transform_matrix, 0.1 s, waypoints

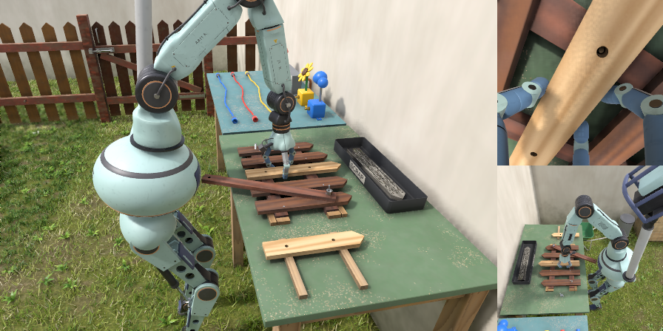R 368 -1 36, 5 -4 -100, -1 100 -4, 55, tips 0 -45 147, 25 17 145, -26 17 145. Base. Camera 64 -1003 673, 16 84 -51, 98 -18 0
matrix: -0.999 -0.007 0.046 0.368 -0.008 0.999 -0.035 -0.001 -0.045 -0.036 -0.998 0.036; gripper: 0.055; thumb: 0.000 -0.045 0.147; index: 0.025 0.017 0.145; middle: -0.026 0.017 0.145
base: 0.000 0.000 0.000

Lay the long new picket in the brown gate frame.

matrix: -0.999 -0.006 0.049 0.368 -0.008 0.999 -0.036 -0.001 -0.049 -0.036 -0.998 0.030; gripper: 0.040; thumb: 0.000 -0.021 0.141; index: 0.023 0.002 0.142; middle: -0.024 0.001 0.142
